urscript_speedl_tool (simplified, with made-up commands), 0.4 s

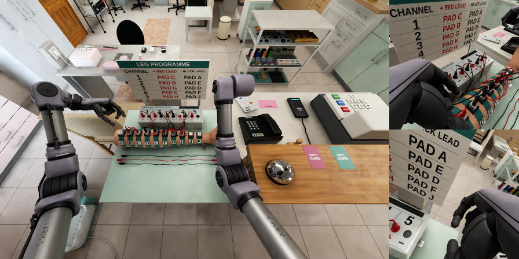R 111 508 451, -21 98 -5, 5 6 100, 9, tips 16 29 108, 22 63 109, 5 43 74, -11 40 66, -27 38 59. L -357 491 341, 50 78 -38, -44 -16 -89, 33, tips 15 -18 126, 23 -78 128, 5 -54 116, -11 -40 66, -27 -38 59. Base. Head 0 60. Camera 1579, 0 87 50, 100 0 0

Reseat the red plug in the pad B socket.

right: speedl(in_tool([0.000, 0.000, 0.000, 0.00, 0.00, 0.00]), a=5)
right: rq_move(231)
right: set_thumb([0.000, 0.000, 0.000])
right: set_index([0.000, 0.000, 0.000])
right: set_middle([0.000, 0.000, 0.000])
right: set_ring([0.000, 0.000, 0.000])
right: set_little([0.000, 0.000, 0.000])
left: speedl(in_tool([0.000, 0.000, 0.000, 0.00, 0.00, 0.00]), a=5)
left: rq_move(69)
left: set_thumb([0.000, 0.045, -0.009])
left: set_index([0.003, -0.039, -0.007])
left: set_middle([0.000, 0.011, -0.062])
left: set_ring([0.000, 0.000, 0.000])
left: set_little([0.000, 0.000, 0.000])
set_base([0.000, 0.000, 0.000])
set_head([0.00, 0.00])
